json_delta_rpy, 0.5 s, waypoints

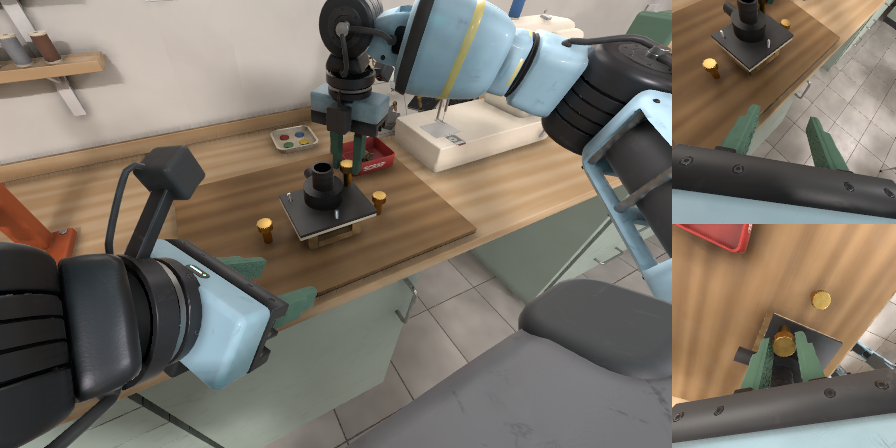R 565 -267 1024, 0 0 -100, -83 -55 -1, 27. L 360 -67 1062, 36 -64 -68, -88 -48 -1, 56. Base. Head -29 45. Camera 188 -39 1308, 63 -34 -70, -48 -88 0

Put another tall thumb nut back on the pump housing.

{"right": {"position": {"x": 1.5, "y": 0.6, "z": 12.9}, "rotation": {"roll": 0.0, "pitch": 0.1, "yaw": 3.6}, "grip": 0.32}, "left": {"position": {"x": 0.3, "y": 0.2, "z": -0.2}}, "base": {"forward": 0.1, "left": 0.0, "turn_left": 0.0}}
